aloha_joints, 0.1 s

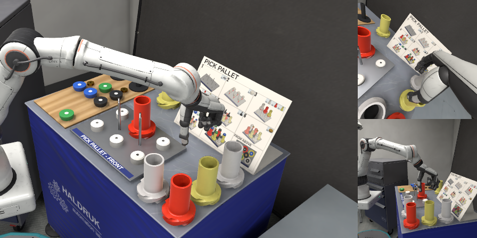R joints 26 25 78 16 69 -88, 702 -177 217, 0 0 -100, 87 49 0, 86, tips 21 13 177, 33 120 178, 9 120 178, -14 58 93, -30 55 85. Torso joints 462. Base. Camera 166 -1123 1053, 36 72 -59, 91 -41 6
[0.455, 0.443, 1.358, 0.283, 1.211, -1.535, 0.63, 0.021, 0.013, 0.177, 0.033, 0.120, 0.178, 0.009, 0.120, 0.178, -0.014, 0.058, 0.093, -0.030, 0.055, 0.085, 0.462, 0.000, 0.000, 0.000]

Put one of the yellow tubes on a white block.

[0.517, 0.539, 1.222, 0.260, 1.284, -1.589, 0.63, 0.021, 0.013, 0.177, 0.033, 0.120, 0.178, 0.009, 0.120, 0.178, -0.014, 0.058, 0.093, -0.030, 0.055, 0.084, 0.462, 0.000, 0.000, 0.000]
